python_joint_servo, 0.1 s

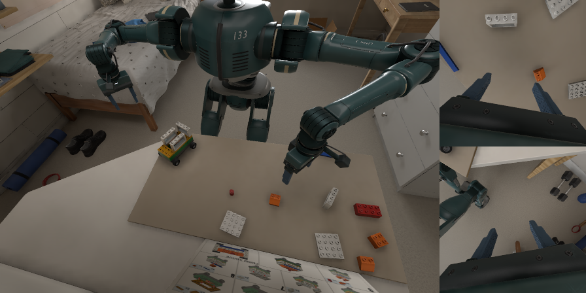R joints 119 105 -111 136 -90 100 -18, 259 -390 131, 0 0 -100, 77 -63 0, 69. L joints 110 71 -116 119 -88 81 102, 383 312 102, 0 0 -100, 82 -57 0, 88. Torso joints 308. Base. Camera 744 225 653, -56 -25 -79, -32 95 -7
right.servo_j([2.079, 1.832, -1.943, 2.378, -1.571, 1.743, -0.315])
right.gripper.move(0.069)
left.servo_j([1.927, 1.233, -2.027, 2.083, -1.529, 1.408, 1.784])
left.gripper.move(0.088)
torso.move(0.308)
base.move(0.000, 0.000, 0.000)

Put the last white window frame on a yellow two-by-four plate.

left.servo_j([1.913, 1.315, -2.022, 1.994, -1.544, 1.424, 1.744])
